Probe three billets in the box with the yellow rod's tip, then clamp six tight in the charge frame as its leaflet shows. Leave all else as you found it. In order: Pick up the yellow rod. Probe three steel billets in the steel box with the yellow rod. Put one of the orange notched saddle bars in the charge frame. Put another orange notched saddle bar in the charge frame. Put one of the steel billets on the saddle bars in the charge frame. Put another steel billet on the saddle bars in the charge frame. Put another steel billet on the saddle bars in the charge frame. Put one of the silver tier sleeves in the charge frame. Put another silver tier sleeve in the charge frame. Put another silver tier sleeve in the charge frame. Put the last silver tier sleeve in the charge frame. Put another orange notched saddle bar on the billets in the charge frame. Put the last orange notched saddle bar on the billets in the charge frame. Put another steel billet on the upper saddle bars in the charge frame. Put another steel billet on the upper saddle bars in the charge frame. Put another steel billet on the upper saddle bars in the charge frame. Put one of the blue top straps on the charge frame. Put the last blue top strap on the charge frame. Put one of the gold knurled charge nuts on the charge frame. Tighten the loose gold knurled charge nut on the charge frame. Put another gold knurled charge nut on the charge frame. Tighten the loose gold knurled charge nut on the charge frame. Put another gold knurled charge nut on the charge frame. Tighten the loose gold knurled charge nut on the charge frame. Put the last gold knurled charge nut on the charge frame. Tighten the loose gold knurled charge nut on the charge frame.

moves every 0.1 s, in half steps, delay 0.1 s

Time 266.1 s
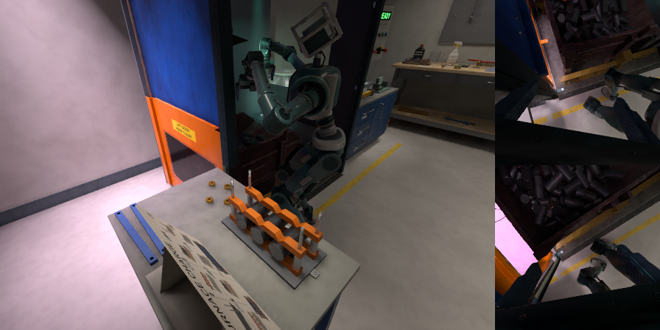C531 R524576636495599513593500536110e571542687 L500576530489585552598500520110e525575444

R500552500e501548502 L500552500e507544496
R500556500e501550502 L500554500e505546497
R500552500e501548502 L500552500e502548499
R500546500e500546500 L500546500e500546500
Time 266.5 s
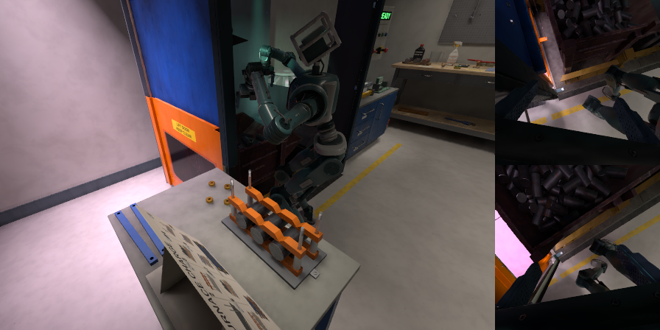C531 R524587636495599513593500536110e571553688 L500587531489585552598500520110e526585444

R500542500e500544500 L500542500e498544501
R500542500e500544500 L500542500e498544501
R500542500e500544500 L500542500e500544500
R500542500e500544500 L500544500e500544500
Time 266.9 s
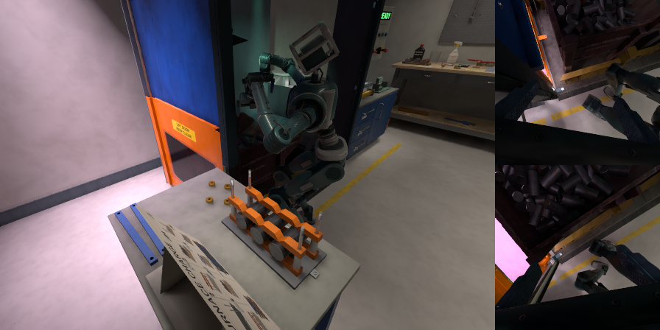C531 R524596636495599513593500536110e571562688 L500596531489585552598500520110e526594444

R500542500e500544500 L500542500e498544501
R500544500e500544500 L500544500e500544500
R500546500e500544500 L500546500e500546500
R500544500e500544500 L500544500e500544500
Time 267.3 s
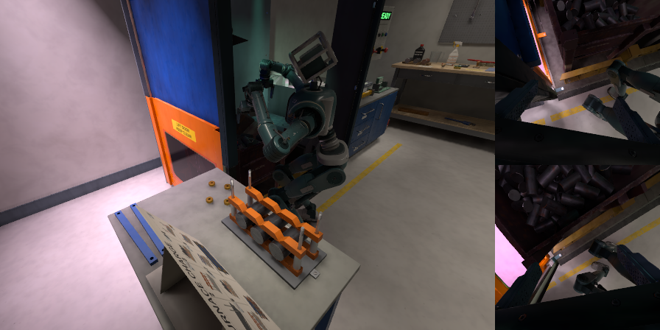C531 R524604636495599513593500536110e571569688 L500604531489585552598500520110e525601444

R500544500e500544500 L500544500e500544500
R500544500e500544500 L500544500e500544500
R500538500e500542500 L500538500e497542502
R500528500e499536498 L500528500e490540507
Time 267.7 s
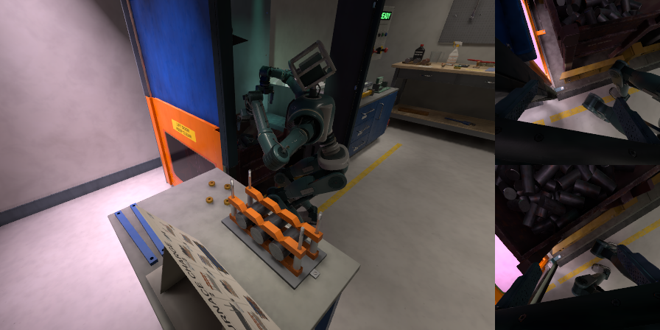C531 R524615636495599513593500536110e571581688 L500615531489585552598500520110e525613444

R500516500e499522498 L500516500e492526505
hold
R500500500
hold
